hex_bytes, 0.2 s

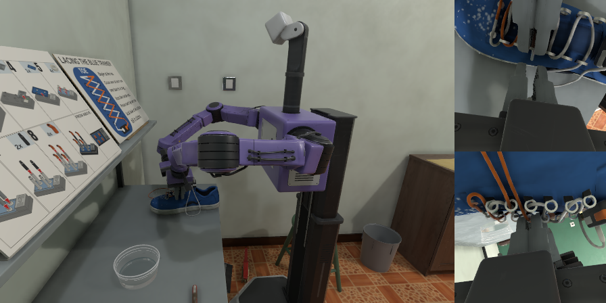R -202 464 916, 34 63 -70, 94 -17 31, 4. L -183 478 872, -11 94 33, 95 0 32, 12. Base. Camera 567, 1 31 95, 100 -2 0

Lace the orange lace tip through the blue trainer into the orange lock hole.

7F080281F800800800FFF8387FF833800800800DFE800800800
